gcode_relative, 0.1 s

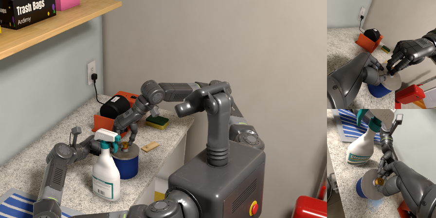R 454 -60 1012, 0 -1 -100, 57 82 -1, 18, tips 13 30 124, 24 62 126, 6 63 125, -9 41 57, -21 40 52. L 484 -25 993, -59 -72 -36, -77 63 0, 5, tips 15 -33 125, 15 -62 126, 7 -44 74, -10 -40 66, -22 -39 60. Base. Camera -387 833 1831, 53 -70 -48, -78 -62 5

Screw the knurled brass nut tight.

T1 G91 G1 X1.1 Y0.0 Z-0.1 A0.0 B0.0 C-10.3 S3.3
T2 G91 G1 X0.0 Y0.0 Z0.0 A0.0 B0.0 C0.0 S6.9
